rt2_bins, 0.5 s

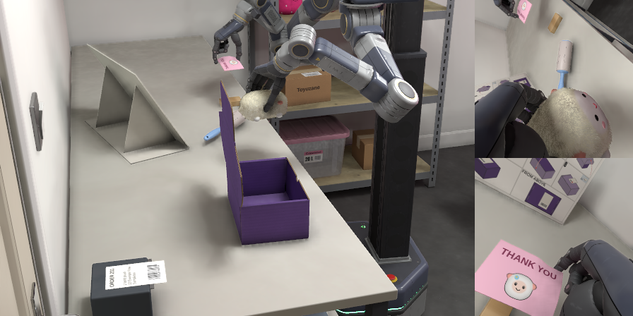R 452 -175 163, 0 0 -100, 99 16 0, 41, tips 15 9 124, 15 86 125, 6 44 73, -10 41 65, -21 39 59. L 389 351 179, 40 7 -91, -17 99 0, 47, tips 16 -16 125, 21 -78 126, 4 -79 125, -13 -77 122, -28 -75 110. Base. Camera 595 2053 792, -7 -91 -41, -100 9 -3

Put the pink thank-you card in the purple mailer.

0 128 129 128 128 128 128 151 128 128 128 128 128 128 128 128 128 128 128 128 128 128 128 128 129 128 128 128 128 153 128 132 129 128 126 127 128 127 128 128 128 128 128 128 128 113 196 129
